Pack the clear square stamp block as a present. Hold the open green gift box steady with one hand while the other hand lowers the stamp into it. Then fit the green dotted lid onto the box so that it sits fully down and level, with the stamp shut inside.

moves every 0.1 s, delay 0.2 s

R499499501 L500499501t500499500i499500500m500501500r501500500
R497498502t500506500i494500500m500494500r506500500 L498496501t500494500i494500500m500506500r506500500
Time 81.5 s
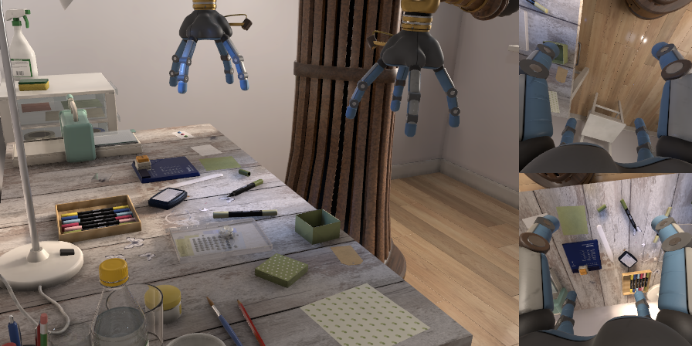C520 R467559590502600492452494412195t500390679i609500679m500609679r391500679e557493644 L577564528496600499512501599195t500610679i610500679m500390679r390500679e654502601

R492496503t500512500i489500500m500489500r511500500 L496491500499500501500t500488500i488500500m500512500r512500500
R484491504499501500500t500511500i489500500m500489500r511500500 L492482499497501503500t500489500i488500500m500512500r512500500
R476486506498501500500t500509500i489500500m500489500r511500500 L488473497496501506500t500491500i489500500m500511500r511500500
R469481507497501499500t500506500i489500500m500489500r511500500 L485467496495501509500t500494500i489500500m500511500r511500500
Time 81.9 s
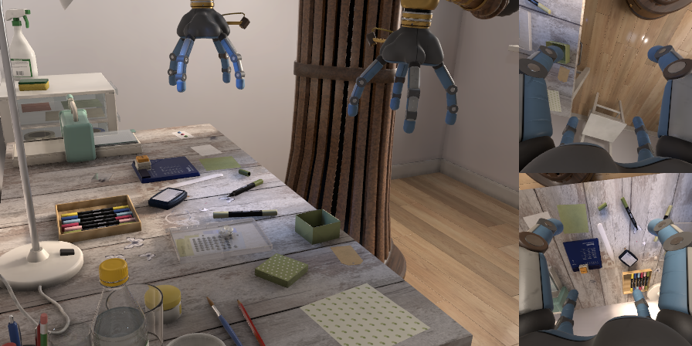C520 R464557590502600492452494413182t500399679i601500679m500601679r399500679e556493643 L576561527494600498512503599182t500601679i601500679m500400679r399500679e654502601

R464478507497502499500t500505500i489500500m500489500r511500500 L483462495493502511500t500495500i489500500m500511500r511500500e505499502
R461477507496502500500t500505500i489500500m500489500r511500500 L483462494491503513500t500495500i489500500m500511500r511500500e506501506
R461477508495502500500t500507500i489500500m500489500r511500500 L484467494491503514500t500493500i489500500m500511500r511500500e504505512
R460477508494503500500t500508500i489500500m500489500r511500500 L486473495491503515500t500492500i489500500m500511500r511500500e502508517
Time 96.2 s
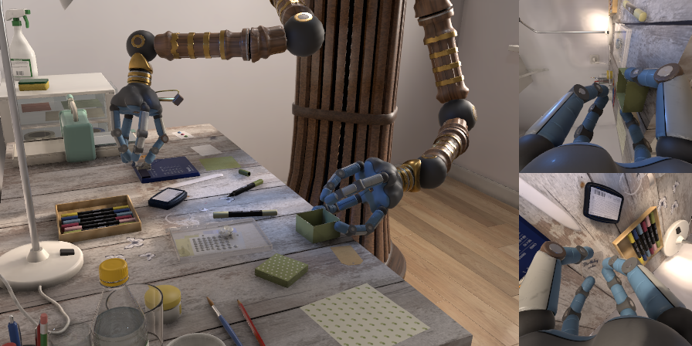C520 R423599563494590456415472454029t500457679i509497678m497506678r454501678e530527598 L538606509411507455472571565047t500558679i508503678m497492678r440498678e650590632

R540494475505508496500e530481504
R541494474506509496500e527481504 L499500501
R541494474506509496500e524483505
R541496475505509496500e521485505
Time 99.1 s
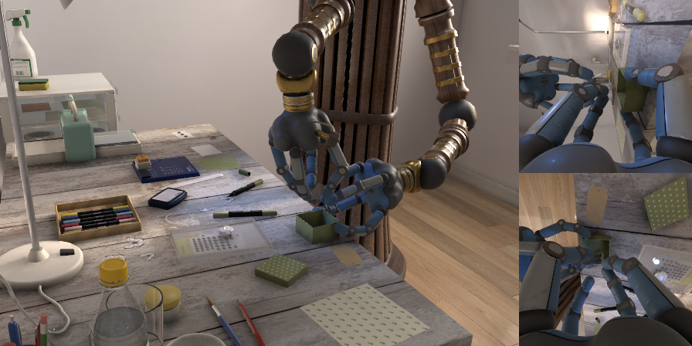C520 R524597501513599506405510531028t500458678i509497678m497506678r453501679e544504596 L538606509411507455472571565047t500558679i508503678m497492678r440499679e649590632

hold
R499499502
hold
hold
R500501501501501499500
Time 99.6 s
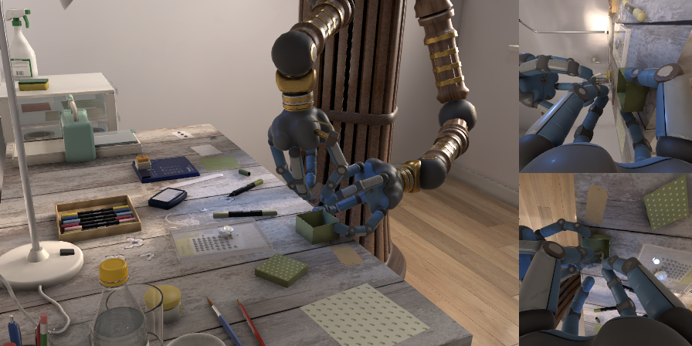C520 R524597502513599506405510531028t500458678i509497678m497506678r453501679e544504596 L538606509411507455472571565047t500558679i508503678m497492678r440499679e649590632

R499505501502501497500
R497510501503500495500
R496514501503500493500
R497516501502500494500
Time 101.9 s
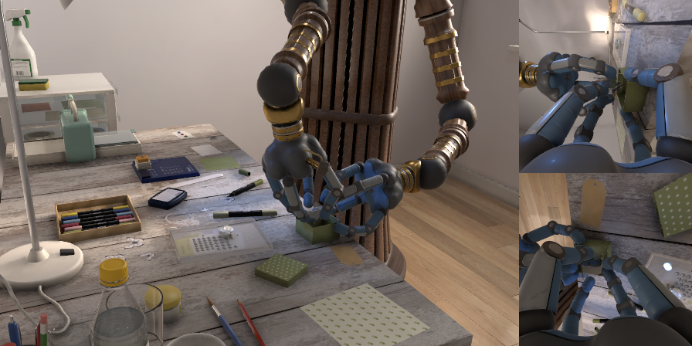C520 R523610501521597511407517532028t500458678i509497678m497506678r454502678e528511593 L538606509411507455472571565047t500558679i508503678m497492678r440499679e649591632

Rt500498500i502500500m500502500r498499500
Rt500497500i503501500m500503500r497499500
Rt500494500i507501500m501507500r494499500
Rt500488500i518502500m502518500r489499500
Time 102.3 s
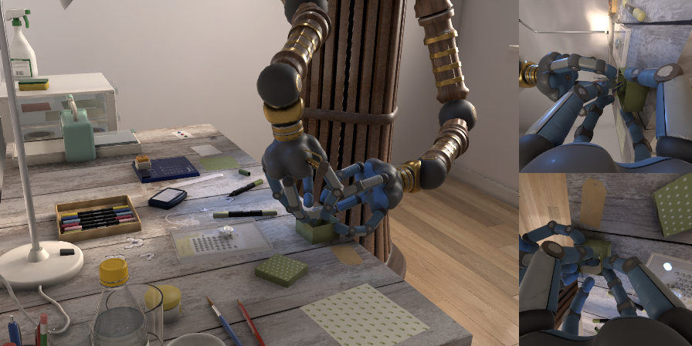C520 R523610501521597511407517532032t500457678i510496678m496508678r452502679e528511593 L538606509411507455472571565047t500558679i508503678m497492678r440499679e649590632

Rt500484501i528502501m503528501r485499500
Ri531502501m502531501
Rt500495500i527502501m502528501r494499500
Rt500501500m501519500r500499500
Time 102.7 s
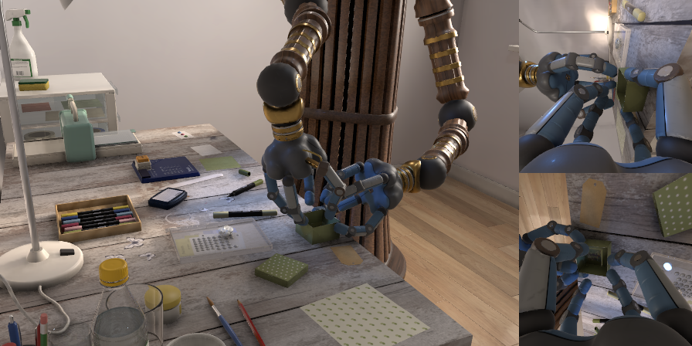C520 R523610501521597511407517532059t500445679i525498678m498523678r442501679e528511593 L538606509411507455472571565047t500558679i508503678m497492678r440499679e649590632

Rt500503500r503500500
Rt500504500r504500500
Rt500504500r504500500
Rt500504500r505500500
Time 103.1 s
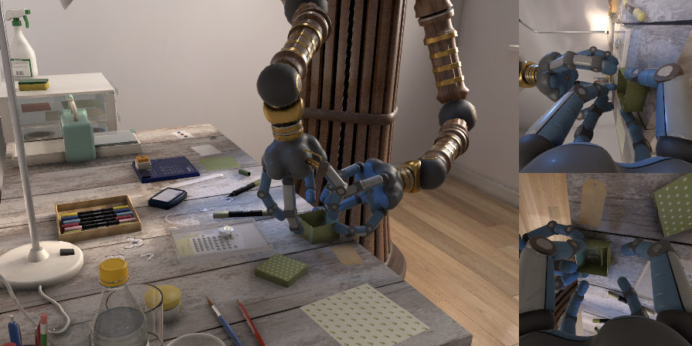C520 R523610501521597511407517532090t500441679i551500679m500551679r437500679e528511593 L538606509411507455472571565047t500558679i508503678m497492678r440499679e649591632

Rt500505500r505500500
Rr505500500
Rt500502500r505500500
Rr504500500
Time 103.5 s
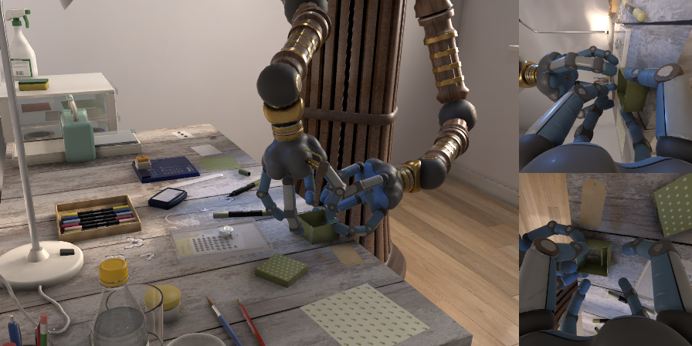C520 R523610501521597511407517532086t500447679i552500679m500552679r443500679e528511593 L538606509411507455472571565047t500558679i508503678m497492678r440499679e649591632

Rr503500500
R499495502
R499490502 Lt500498500i496498499m502504499r505503499
R498483502 Lt500499500i499499500m501501500r502501500
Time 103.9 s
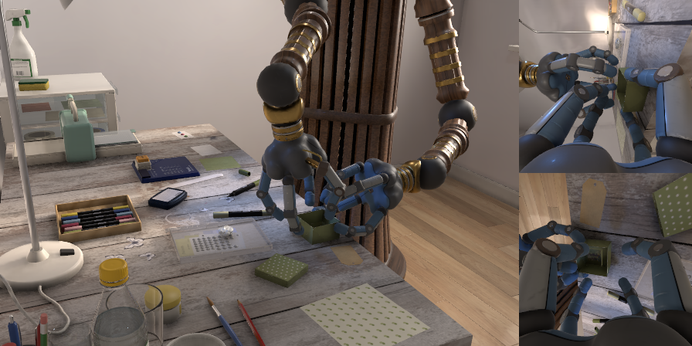C520 R523610501521597511407517532085t500448679i552500679m500552679r447500679e528511593 L538606509411507455472571565047t500558679i508503678m497492678r440499679e649591632

R497476502e500486496 Lt500501500i501500500m500499500r499500500
R495467502 Lt500501500i501500499m500499499r498500500
R491462503 Lt500502500i502500499m500498499r498501500
R485462508498500504500 L500498502t500503500i503500500m500497500r498501500
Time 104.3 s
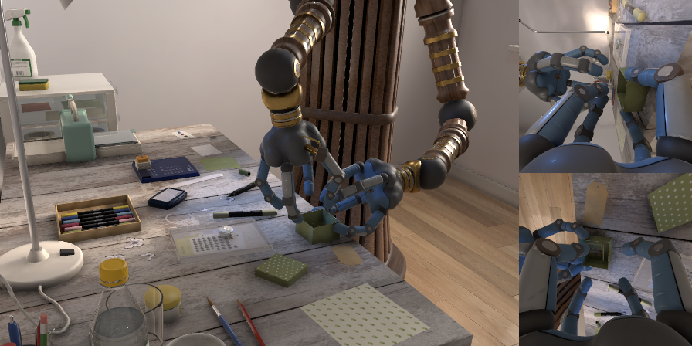C520 R522601501522597510407517532085t500448679i552500679m500552679r448500679e532507593 L538606509411507455472571565049t500559679i509503678m497491678r439498679e649590632

R481463514496500509500 Lt500506500i508499500m501492500r494501500
R478469519495500513500e544486515 L500497502t500512500i519498501m502481501r488501500
R474477523494500516500e545494519 Lt500515500i529497501m503471501r485501500
R470484529493500516500e544502521 L499497501t500517500i536498501m502464501r483501499
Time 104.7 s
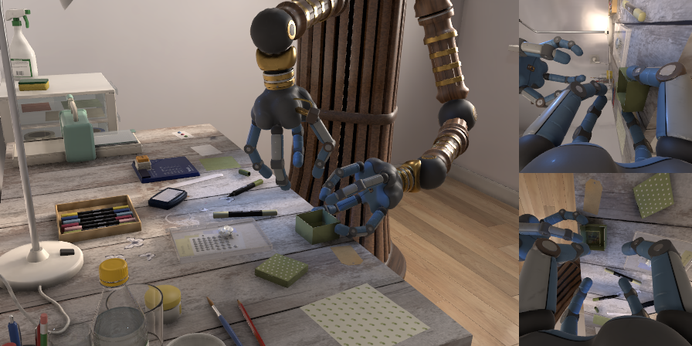C520 R515585505514599505406511532085t500448679i552500679m500552679r448500679e544498595 L538606509411507455472571565058t500564679i514503677m497486677r435499679e649590633

R466488532493500516500e540509523 Lt500517500i538499501m501462501r483501500
R463491535494500515500e532513521 L500498501i534499501m501466501
R462494535495499513500e524515518 L500497502t500505500i525499500m501475500r494500500
R464497534497500510500e516513513 Lt500499500r500500499
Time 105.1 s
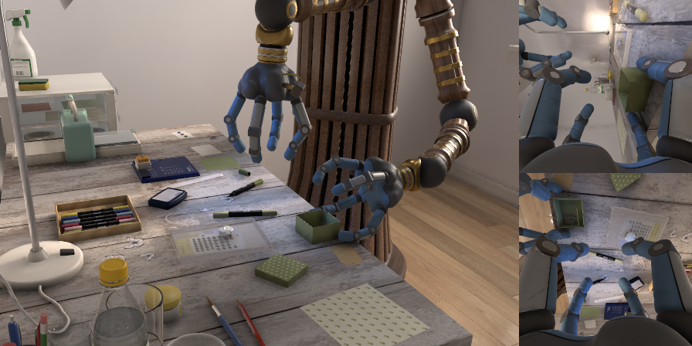C520 R501578517491599494405494532085t500448679i552500679m500552679r448500679e565497605 L538605509411507455472571565120t500585679i554501679m499446679r414500679e650590632

R467498531498500508500 L500498501t500497500r503500500
R472499527499500506500 L499497501t500496500i503500500m500497500r504500500
R477499522499500504500 Lt500496500r504500500
R485499515 Lt500495500r505500500
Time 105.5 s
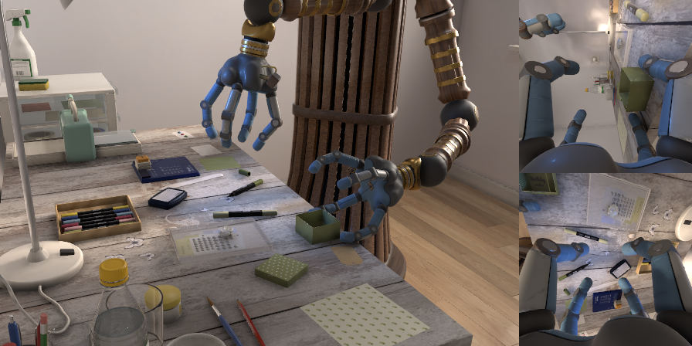C520 R485577530478597488407483532085t500448679i552500679m500552679r448500679e574501612 L538605509411507455472571565139t500586679i573500679m500427679r413500679e651590632

R490500510500500501500 L500498501t500495500r505500500
R495500506 L500498501t500495500r505500500
Lt500496500r505500500
Lt500496500r505500500
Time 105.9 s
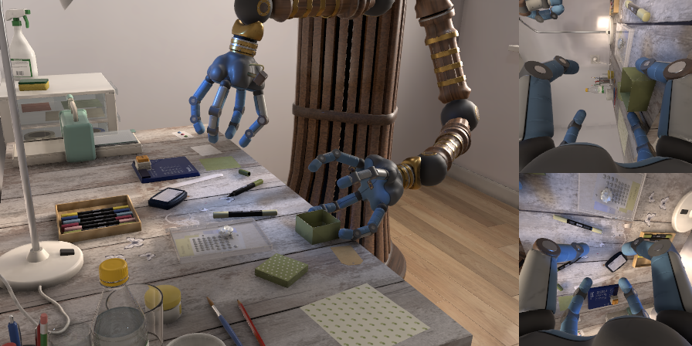C520 R479577536476596487407481532085t500448679i552500679m500552679r448500679e575504613 L538604509411507455472571565134t500580679i574500679m500426679r419500679e651590632

R499499501 Lt500496500r505500500
Lr504500500
hold
hold
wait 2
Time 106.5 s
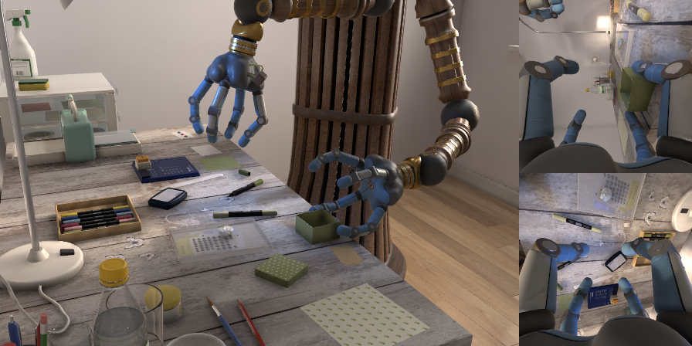C520 R479577536476596487407481532085t500448679i552500679m500552679r448500679e575504613 L538604509411507455472571565128t500574679i574500679m500426679r426500679e651590632

R499500501
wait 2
R500499501
hold
L501499502
L504499504
L509497506e509496503
L515495509e520492502
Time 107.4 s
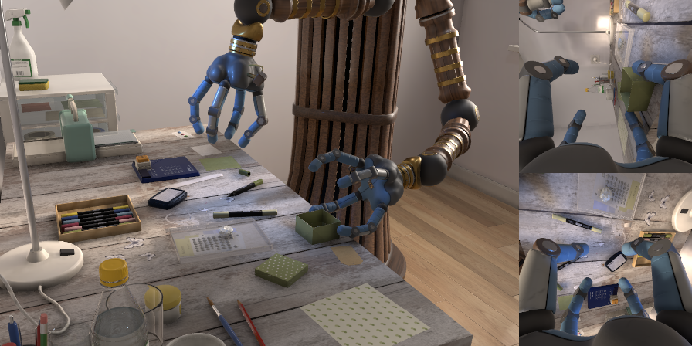C520 R479577536476596487407481532085t500448679i552500679m500552679r448500679e575504613 L538604509411507455472571565128t500574679i574500679m500426679r426500679e651590632

L519491510501500499500e530488499
L519482508502499498500
L513480504503498496500e532483491
L504483499504497495500e529480481
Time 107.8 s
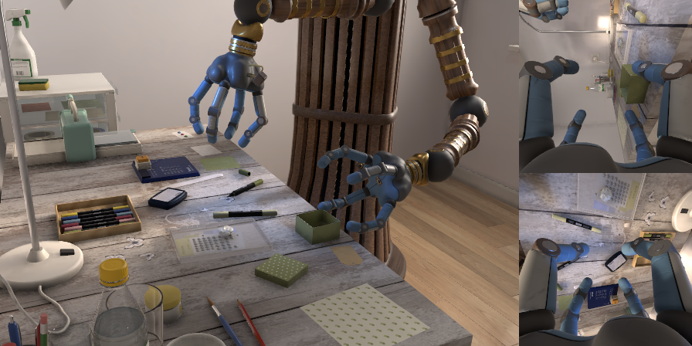C520 R479577536476596487407481532085t500448679i552500679m500552679r448500679e575504613 L544602512411508454472570565128t500574679i574500679m500426679r426500679e660587633

L496486496504496495500e522481475
L494486495504496495500e509489481
L492485494504496495500e492502492
L489486491505495494500e475513498
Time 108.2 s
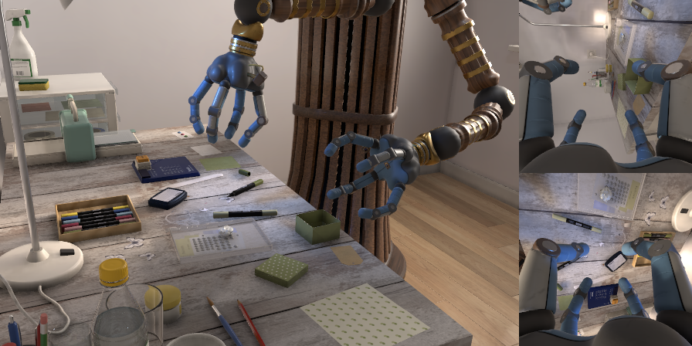C520 R479577536476596487407481532085t500448679i552500679m500552679r448500679e574504613 L547595511415517451474568568128t500574679i574500679m500426679r426500679e674578626

L488488488506494493500
L487490486506494492500
L486492484506494492500
L484494484506493492500e469506478
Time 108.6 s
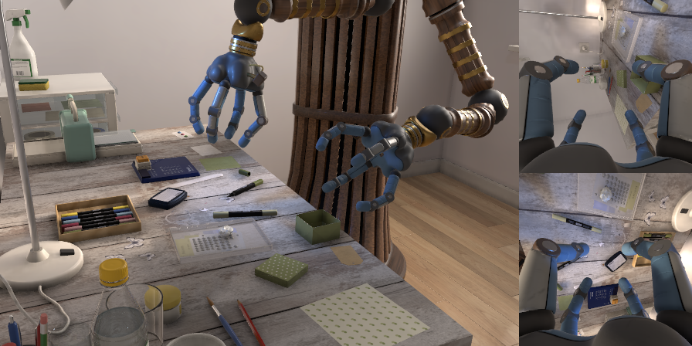C520 R479577536476596487407481532085t500448679i552500679m500552679r448500679e574504613 L543590507420528447475565572128t500574679i574500679m500426679r426500679e665582624

L483495484507493492500e481496467
L482496483507493492500e490486458
L481496482506494492500e493479452
L479499481506494491500e492473446
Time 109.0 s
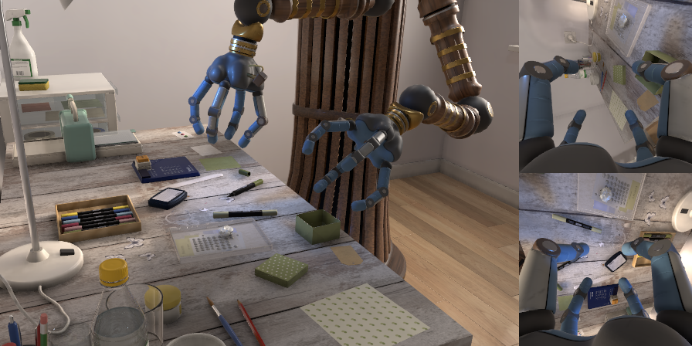C520 R479577536476596487407481532085t500448679i552500679m500552679r448500679e575504613 L537588499429543444476560576128t500574679i574500679m500426679r426500679e653584614

L476501479507493490500e489466440
L475504477507492490500e482464441
L476508477507492490500e469473454
L479511480507493491500e464482467
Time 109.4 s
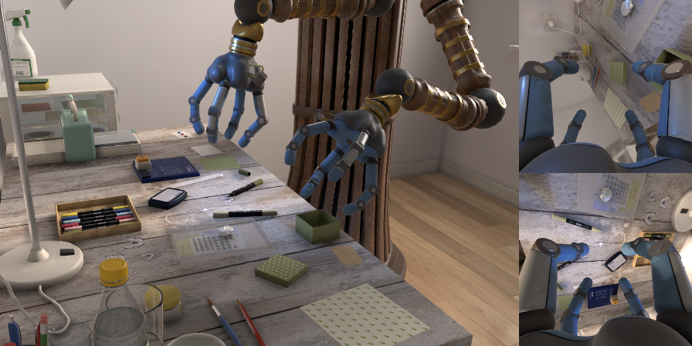C520 R479577536476596487407481532085t500448679i552500679m500552679r448500679e575504613 L528589489442558443476555580128t500574679i574500679m500426679r426500679e650572591

L484514486506495493500e470486476
L490514492504496494500e478489484
L495512496503497496500e486493491
L498508500502498498500
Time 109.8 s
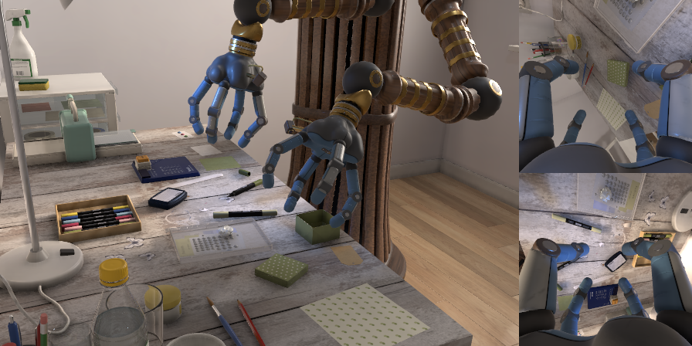C520 R478577536476596487407481532085t500448679i552500679m500552679r448500679e575504613 L520594480456571445474549583128t500574679i574500679m500426679r426500679e637563575

hold
L500500501
hold
hold
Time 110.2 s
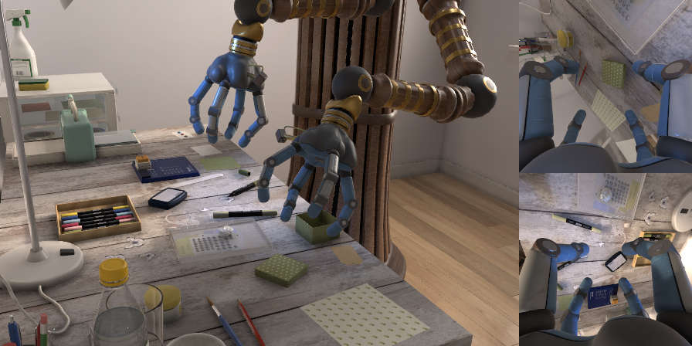C520 R479577536476596487407481532085t500448679i552500679m500552679r448500679e575504613 L519598478461574446473547584128t500574679i574500679m500426679r426500679e633561573

L497500499
L494500495
L491501490
L488503486
L486505482
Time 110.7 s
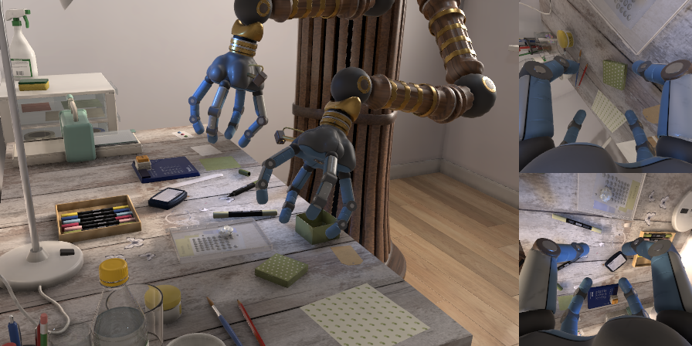C520 R479577536476596487407481532085t500448679i552500679m500552679r448500679e575504613 L518599477461574446473547584128t500574679i574500679m500426679r426500679e632561572

L484507479e479486486
L483510479e478485486
L485512481
L488513485
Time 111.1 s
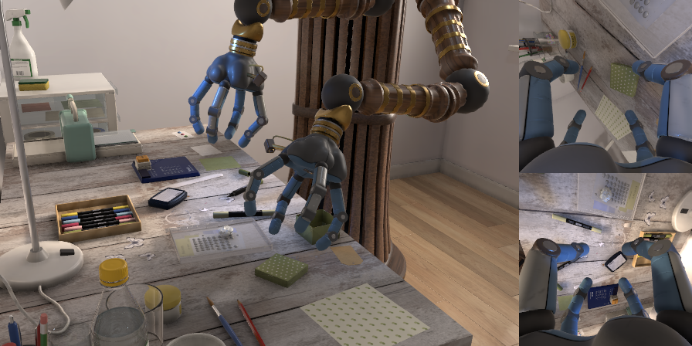C520 R479577536476596487407481532085t500448679i552500679m500552679r448500679e575504613 L512602468461575446474547584128t500574679i574500679m500426679r426500679e624556567

L491513489
L494513494499500500500
L497511497
L499508500
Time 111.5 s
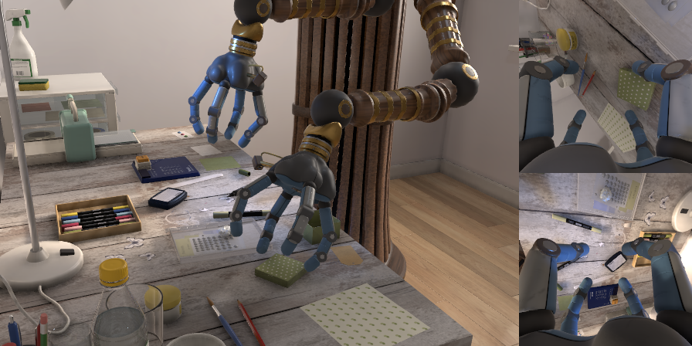C520 R479577536476596487407481532085t500448679i552500679m500552679r448500679e575504613 L506608461461575446474547584128t500574679i574500679m500426679r426500679e616553564

L499505501t500498500i497500500m500502500r503500500
L500503502t500496500i495500500m500505500r505500500
L501503502t500495500r505500500
L501504502t500495500i495500500m500505500r505500500
